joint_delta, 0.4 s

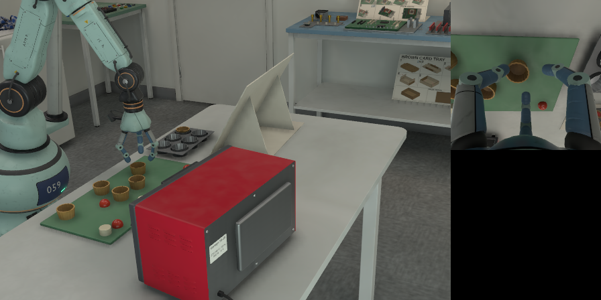R joints -15 9 131 -4 29 -41, 315 91 814, 0 1 -100, 51 86 1, 63, tips 0 -39 147, 34 20 146, -34 20 146. Torso joints 162. Base. Camera 1295 -1247 1520, -42 82 -40, 90 43 -5

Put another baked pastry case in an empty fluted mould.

R528501505499494474501t500500500i500500500m500500500 B500500500
